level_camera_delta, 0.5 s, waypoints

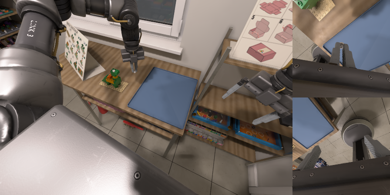R 325 339 218, -21 98 6, 64 18 -75, 110. L -68 434 538, 1 100 0, 97 -1 23, 8. Camera 625, 0 79 61, 100 0 0

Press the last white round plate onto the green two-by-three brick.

R500500500 L400489547500544500492
